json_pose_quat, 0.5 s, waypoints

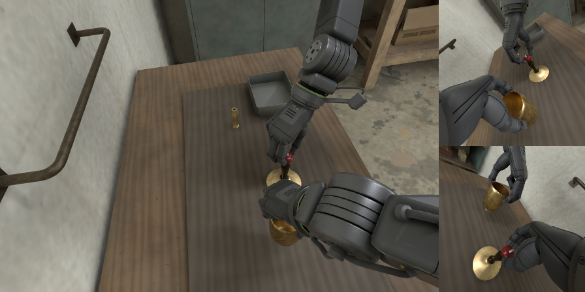R 548 50 853, 0 0 -100, 78 63 0, 21, tips 12 23 104, 20 56 105, 5 57 105, -8 34 50, -17 33 45. L 566 202 871, 0 -1 -100, -53 85 -1, 48, tips 12 -7 104, 20 -68 105, 5 -68 105, -8 -36 47, -19 -35 43. Camera 625 433 1316, 11 -66 -74, -99 -5 -10
{"right": {"position": [0.548, 0.050, 0.853], "rotation": [0.001, 0.429, 0.903, -0.001], "gripper": 0.021, "thumb": [0.012, 0.023, 0.104], "index": [0.020, 0.056, 0.105], "middle": [0.005, 0.057, 0.105], "ring": [-0.008, 0.034, 0.050], "little": [-0.017, 0.033, 0.045]}, "left": {"position": [0.566, 0.202, 0.871], "rotation": [0.001, 0.276, -0.961, 0.003], "gripper": 0.048, "thumb": [0.012, -0.007, 0.104], "index": [0.020, -0.068, 0.105], "middle": [0.005, -0.068, 0.105], "ring": [-0.008, -0.036, 0.047], "little": [-0.019, -0.035, 0.043]}}

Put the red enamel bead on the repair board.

{"right": {"position": [0.541, 0.024, 0.888], "gripper": 0.006, "thumb": [0.012, 0.033, 0.102], "index": [0.020, 0.051, 0.104], "middle": [0.005, 0.052, 0.104], "ring": [-0.009, 0.035, 0.047], "little": [-0.017, 0.034, 0.043]}, "left": {"gripper": 0.033, "thumb": [0.014, -0.036, 0.099], "index": [0.018, -0.054, 0.103], "middle": [0.005, -0.055, 0.101], "ring": [-0.009, -0.036, 0.047]}}
